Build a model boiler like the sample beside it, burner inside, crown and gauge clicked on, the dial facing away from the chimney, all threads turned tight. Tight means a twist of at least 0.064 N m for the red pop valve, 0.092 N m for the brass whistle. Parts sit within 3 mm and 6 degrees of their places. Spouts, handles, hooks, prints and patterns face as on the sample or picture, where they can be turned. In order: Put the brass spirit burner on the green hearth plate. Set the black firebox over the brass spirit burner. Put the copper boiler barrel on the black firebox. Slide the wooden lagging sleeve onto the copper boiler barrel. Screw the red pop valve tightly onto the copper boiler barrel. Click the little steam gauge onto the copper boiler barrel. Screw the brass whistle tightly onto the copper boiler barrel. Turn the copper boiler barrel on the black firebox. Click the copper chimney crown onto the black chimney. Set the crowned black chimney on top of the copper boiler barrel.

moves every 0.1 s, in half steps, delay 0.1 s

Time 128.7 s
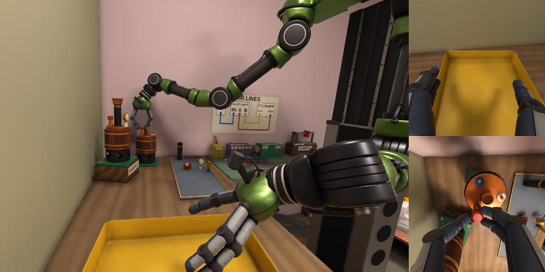C510 R421538506501600501589499545017t500481645i512516647m488514646e519495491 L500552324419558491491503600126t500575645i512426647m488426647e615526366

R505494497498358500500t500503501i500499500m500501500
R505498497498374500500i500501500
R504506499498418500500t500505500i500501500
R502512500499476502500t500505500
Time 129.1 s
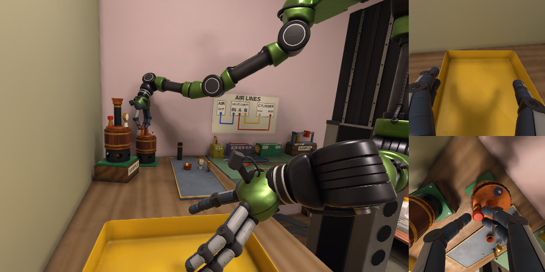C510 R422538505501600501530498595017t500482645i512517647m488516646e510480496 L500552324419557491491503600126t500575645i512426647m488426647e615526366

R502508500499544502500t500505500m500501500
R504502499500594502500t500501500i500499500m500499500
R502498500500626500500t500504498i500495499m500496499
R502498500499640502500t500509496i500492498m500492498
